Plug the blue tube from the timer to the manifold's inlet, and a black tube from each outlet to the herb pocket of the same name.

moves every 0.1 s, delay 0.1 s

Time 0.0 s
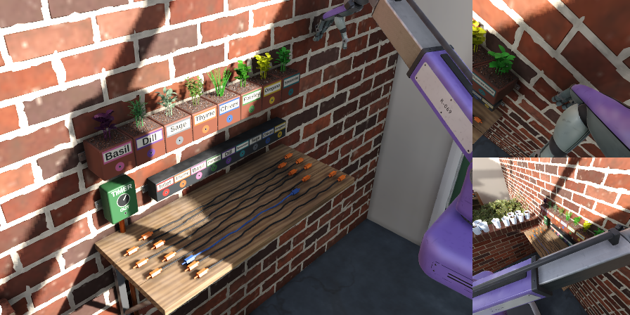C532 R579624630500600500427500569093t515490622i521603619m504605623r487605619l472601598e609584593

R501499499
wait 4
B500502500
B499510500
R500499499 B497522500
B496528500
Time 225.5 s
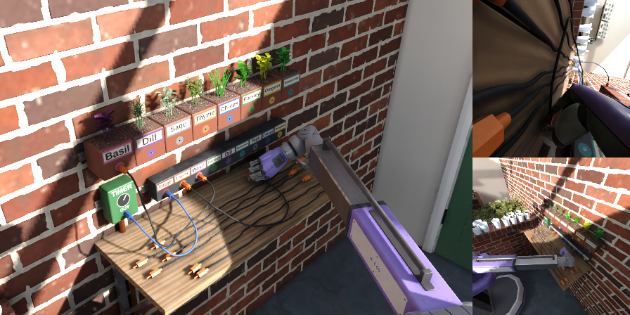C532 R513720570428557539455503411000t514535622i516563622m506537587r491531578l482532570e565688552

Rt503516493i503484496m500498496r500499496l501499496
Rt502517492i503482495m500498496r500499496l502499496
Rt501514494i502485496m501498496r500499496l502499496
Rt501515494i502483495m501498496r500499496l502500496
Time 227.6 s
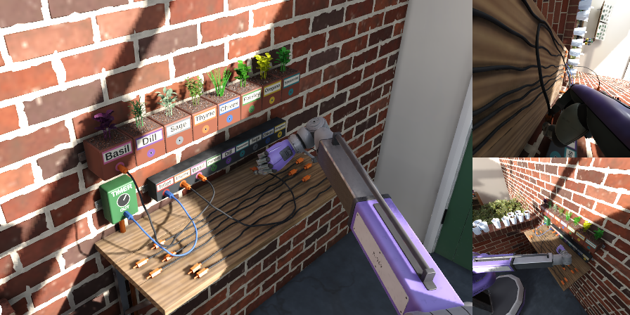C532 R518707561428557539455503411000t515536621i517560622m507532570r492529565l483531557e569677543

R502497495500500500500
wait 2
R500498499
R500495499e500495499
R500489499
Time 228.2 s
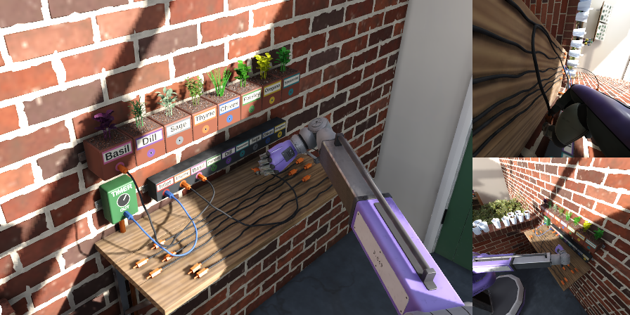C532 R519706559428557539455503411000t515536621i517560622m507532570r492529564l483531557e570676540

R501484500e500485500
R501480500e500481500
R501474500e500475500
R500473499t504517493i501486496e500474499
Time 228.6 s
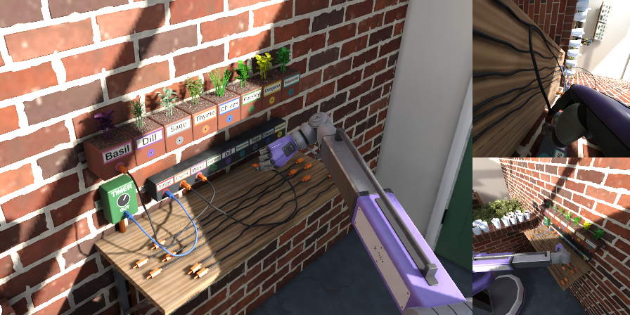C532 R519701559428557539455503411000t515536621i517560622m507532570r492529564l483531557e570671540

R500477499e499478499
R500482499e499482499
R501481499e500481499
R501477499e501478500
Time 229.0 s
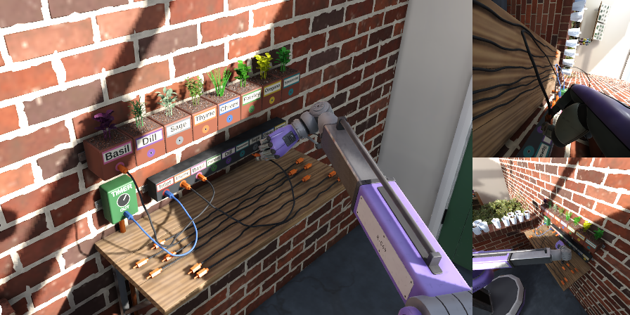C532 R519693559428558539455503411000t516537622i516561622m507532570r492529564l483531557e570662540

R501475499e500476500
R500474499e500475500
R500473500e499474500
R500478500t500517494e499479500
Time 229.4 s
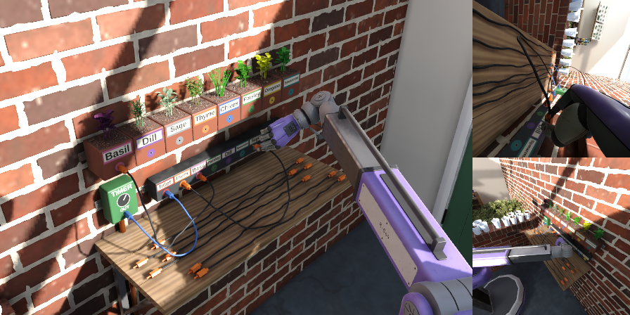C532 R519683558428557539455503411000t517537622i516561622m507532570r492529564l483531557e570653540

R501484499e500484499
R501482499e500482499
R501477499e501478500
R500476499e500476500
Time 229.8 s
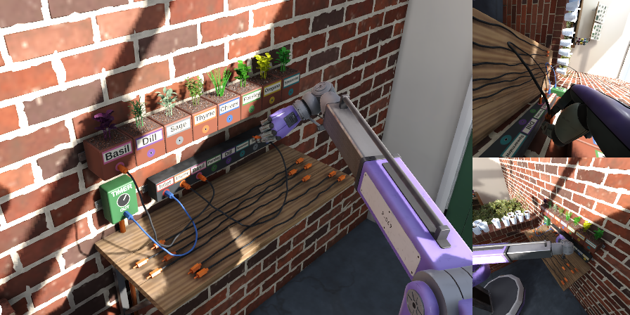C532 R519676559428557539455503411000t517537622i516561622m507532570r492529564l483531557e570646540

R500474499e500475500
R500474499e500474500
R501473500e500474500
R501478499e500479500
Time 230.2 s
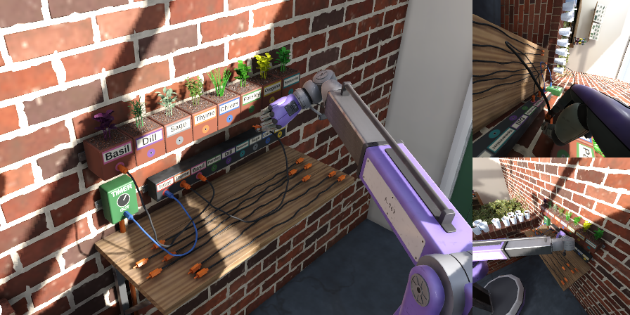C532 R519666559428557539455503411000t517537622i516561622m507532570r492529564l483531557e570636540

R501478499e500479500
R500476499e499477500
R500475500e499476500
R500480499e500481500
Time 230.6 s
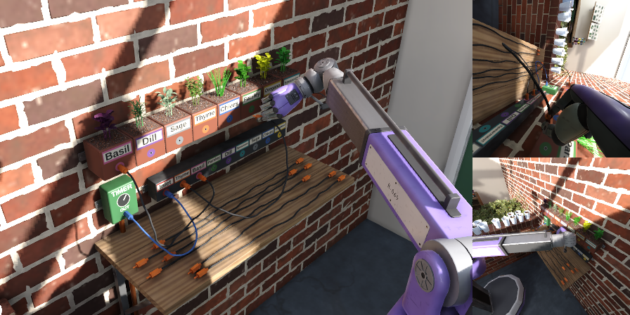C532 R519658559428557539455503411000t517537622i516561622m507532570r492529564l483531557e570627540

R501480499t500516493i503484496e500481500
R501478499e500479500
R501478500e501478500
R500482499e500482500
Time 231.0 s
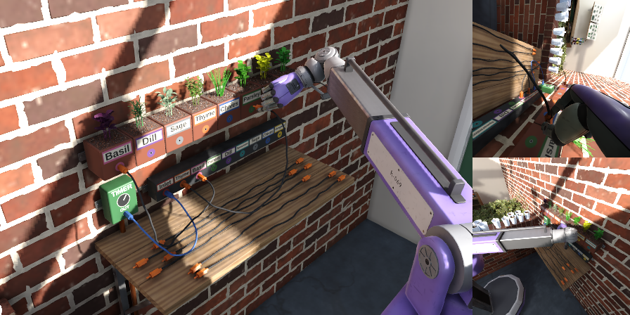C532 R519650559428557539455503411000t516536622i517560622m507532570r492529564l483531557e570620540

R500487499e500487500
R500492499t501518492i501487496
hold
hold
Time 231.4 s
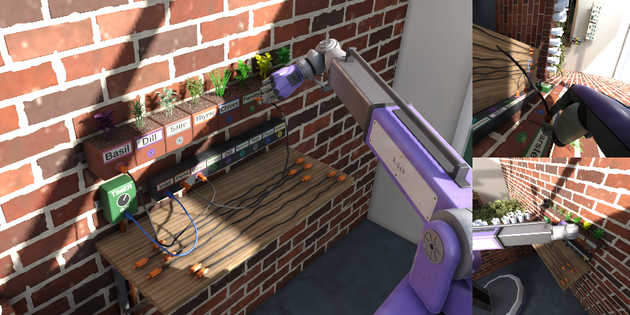C532 R519645559428557539455503411000t515536622i517560622m507532570r492529564l483531557e570614540

hold
hold
hold
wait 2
R497501492
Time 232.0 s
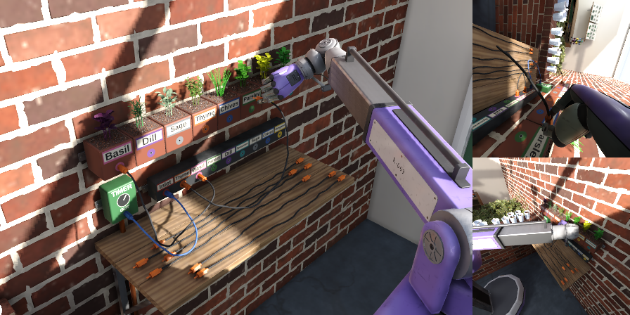C532 R519644559428557539455503411000t515536622i516560622m507532570r492529564l483531557e570614540

R492504483
R484508470500502500500
R478511460500504500500
R473514448499508499500
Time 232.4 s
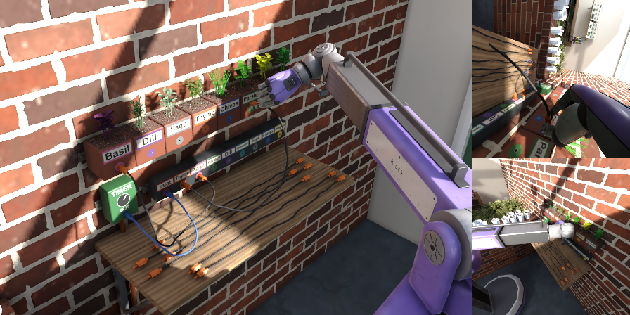C532 R515647551429557540453503412000t515536622i516560622m507532570r492529564l483531557e568616535

R471515442498512499500
R470515440496517498500t503519492
R469515446496520498500t503522490i502484495
R465512465496519498500t504525488i503480493
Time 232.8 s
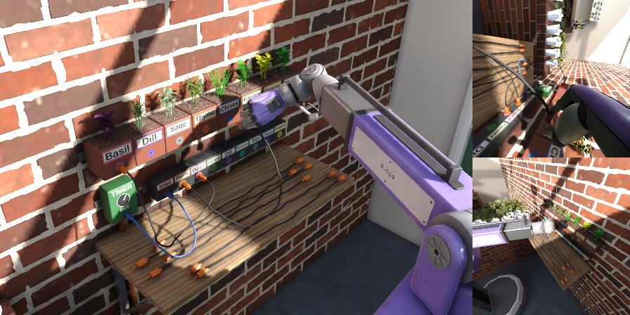C532 R503653531438560550438502421000t515536622i516560622m507532570r492529564l483531557e559621509

R461508486497515499500t505528485i504477491
R465504505498509500500t505531483i505473489
R473502514500504500500t505533481i506469486
R481500516i506467485
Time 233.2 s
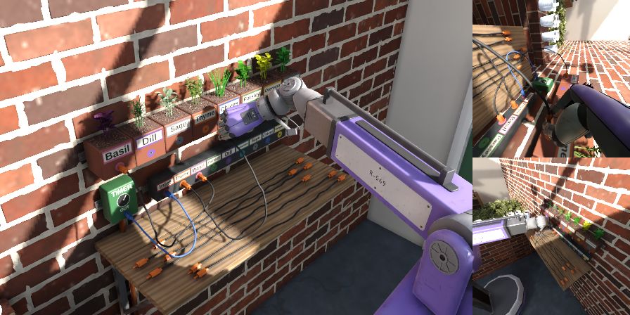C532 R490656526449563558425500434000t515538621i516561622m507532570r492529564l483531557e548623495

R486499514t505530483i505470487r500500498
R492499508t504522489i503478492m500500499l501500499
Rt503516493i501486496
hold
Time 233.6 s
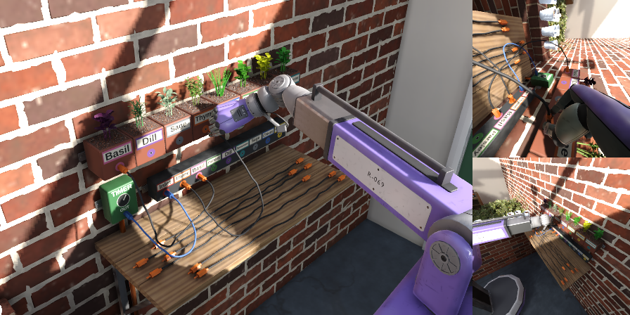C532 R485657531449563558425501434000t515538621i516561622m507532570r492529564l483531556e542623500

Rl500500501
Rt503515494i503484496
hold
hold
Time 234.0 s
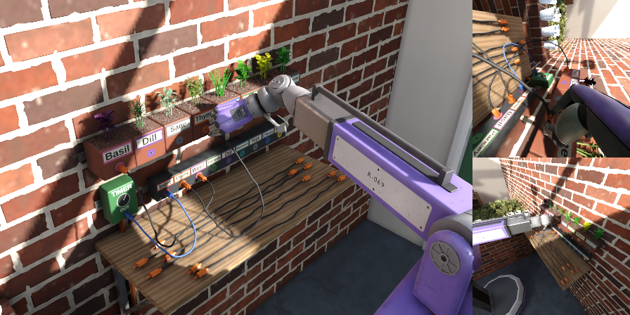C532 R485657531449563558425501434000t515537621i516561622m507532569r493529563l483531556e542623500

Rt503517493
hold
hold
R500501501499500500500
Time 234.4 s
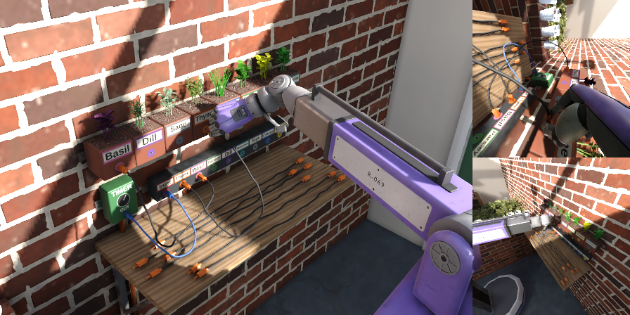C532 R485657531449563558425501434000t516537622i517560622m507532569r493529563l483531556e542623500

R498502502498499499500
R497502503
R497500503
R497499504t503518492i501487496
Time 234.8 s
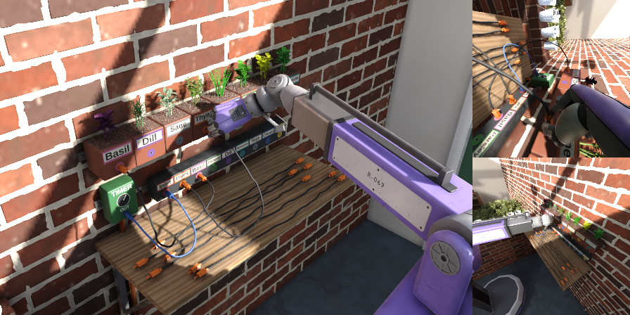C532 R484657531449564557426500433000t516537622i517560622m507532569r493529563l483531556e541624501

R497499504
R497499504
R498500504
Rt503520491i502485495
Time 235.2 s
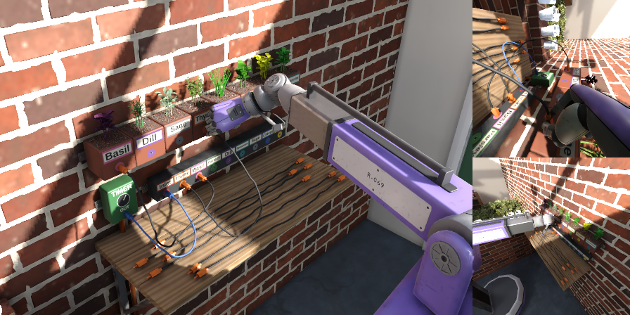C532 R482658533449565557426500433000t516537622i516560622m507532569r493529563l483531556e539624503

R499499503t503523489i503481494
R499499502t504525488i504477492
Rt504527486i505473490
Rt504530483i506470487
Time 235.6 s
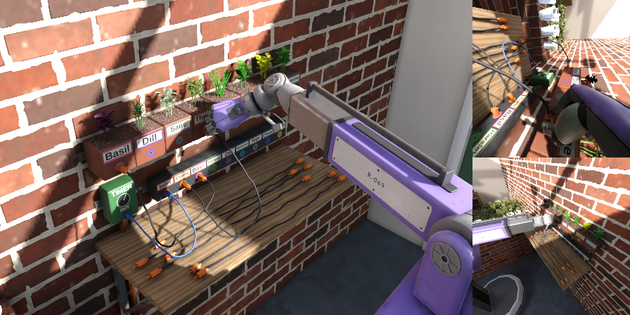C532 R482657533449565557426500433000t517538621i516561622m507532569r493529563l483531556e539624504

Rt504533481i507467485
hold
hold
hold
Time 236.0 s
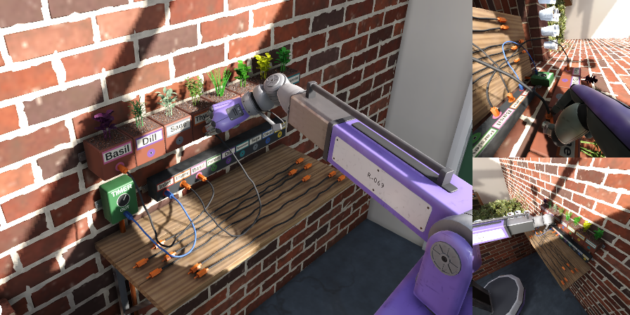C532 R482658533449565557426500433000t517538621i516560622m507532569r493529563l483531556e539624504

hold
R500500504500498500500t503531482i506468486
R500500507500495500500t503530483i506469487
R499500508500493500500
R498500508500493501500t502528484i505470487
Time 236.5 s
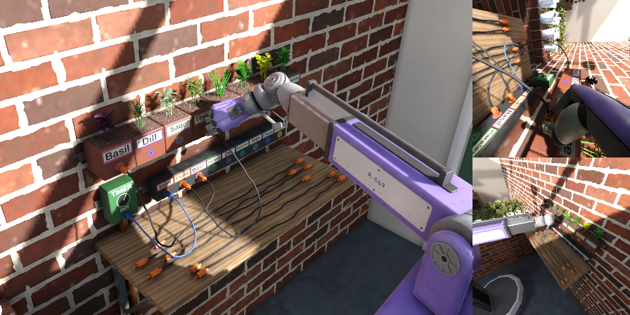C532 R482658534446565554429500430000t517539621i516561622m507532569r493529563l483531556e539624505

R498500508500493500500
R498500508500494500500
R497500507t502527486i504471488
Rt502526486i504470488
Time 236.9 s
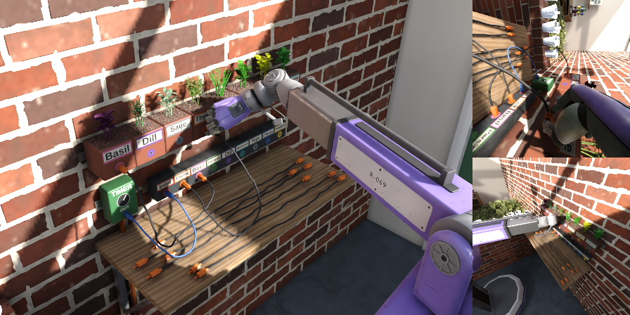C532 R482658535442565549436500424000t517540620i517562622m507532569r493529563l483531556e538624511

Rt501525487
hold
hold
Rt499523488
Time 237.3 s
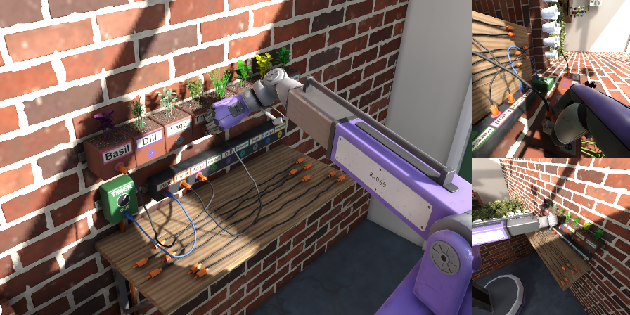C532 R482658536442565549436500423000t518541620i516563622m507532569r493529563l483531556e538624512

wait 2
R499500501t499521490i505471489
R499499499t498520491i504472490
Rt498519491i505473490
R499499500t498515494i503480494
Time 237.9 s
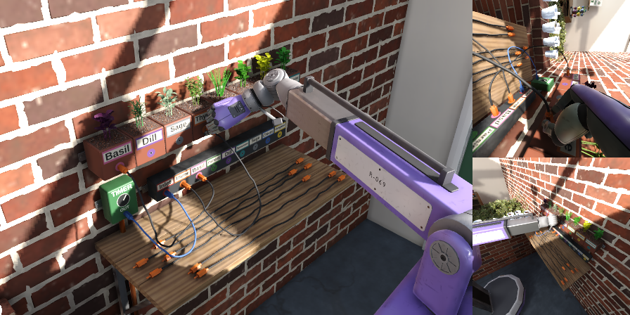C532 R482658535442565549436500424000t518540620i516562622m507532569r493529563l483531556e538624511

Rt499506498i501494499r500500499
Rt500501499i500501500r500500499
Rt500500499i500501500r499500500
Ri500501500r499500500
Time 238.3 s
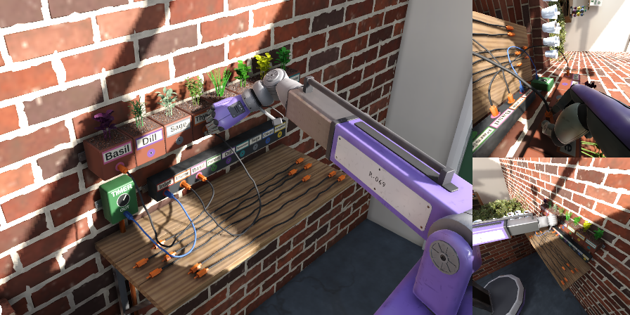C532 R482658535442565549435500424000t518538621i516564622m507532569r493529563l483531556e538623511

Rt500500499i500501500r500501500
Rt500498500i499503500r501500500
Ri499504500
Rt500498500r500500499
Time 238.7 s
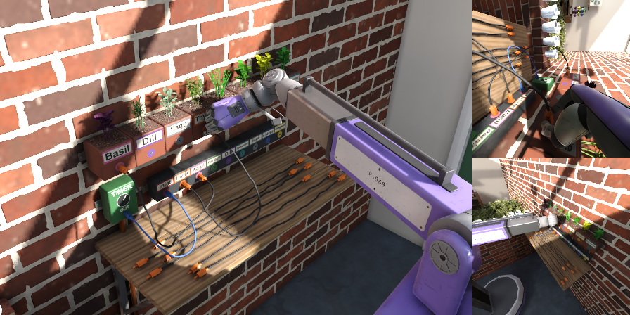C532 R481658535442565549435500424000t518537620i515566623m507532569r493529564l483531556e538624511

Rt499497500i500501500m500500503r499500502l500500502
Rt498495501i500498500m500501507r499501505l500500506
Rm500502512r499500505l500499508
Rt498496501m500503508r499502510l500501507
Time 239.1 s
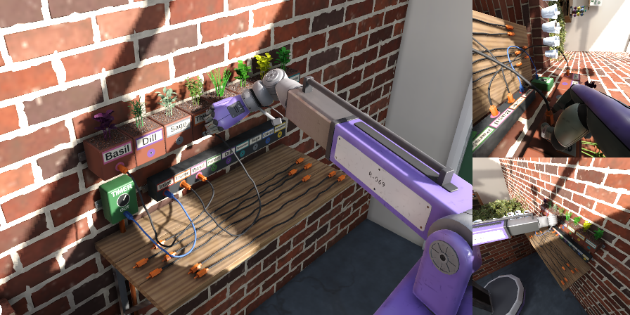C532 R481658535442565549435500424002t517533621i515567623m507533574r492529567l483531560e538624511

Rm500501504l500501504
R502499499t499498501m500501503r499502506l500501503
R503498497498502498500m499501503r500501503l500501506
R505498495496504496500r500500502
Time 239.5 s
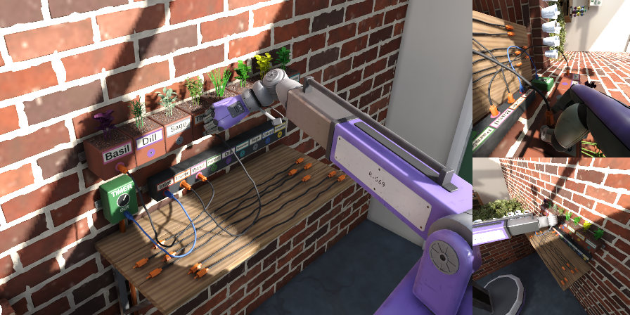C532 R482658535442565549435500424005t516530622i515566623m507534581r491531576l483531565e538624511

R506497494495506495500m500501505
R506498494495507495500m500501504
R506498493494507495500
R506498493494507494500
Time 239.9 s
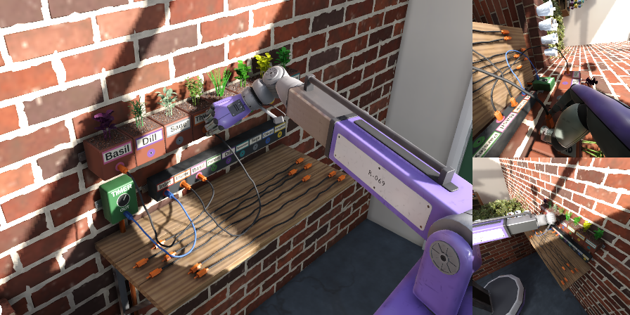C532 R484657533450571549430500429007t516529622i515566623m506536586r491531578l482532570e538621509

R506497493494507494500
R506497494495506495500
R504498496497504497500
hold
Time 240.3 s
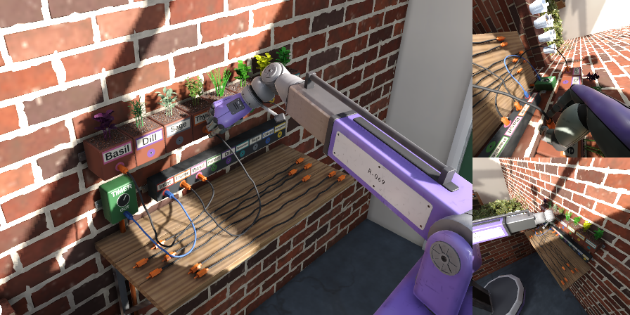C532 R486657531460578547424500435007t516529622i515566623m506536586r491531578l482532570e538618506

hold
Rt500502500i500501500
Rt499506500i500497500
Ri500498500
Rt499505500
